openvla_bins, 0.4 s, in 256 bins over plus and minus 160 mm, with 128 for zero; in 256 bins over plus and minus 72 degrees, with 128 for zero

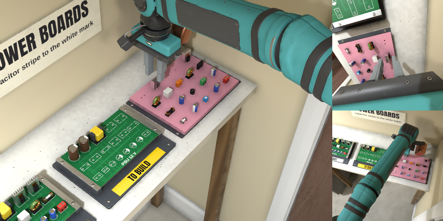R -27 -91 1212, -3 68 73, -78 -47 41, 25. Camera 873, 3 -68 -73

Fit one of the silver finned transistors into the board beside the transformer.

128 132 132 128 128 128 57
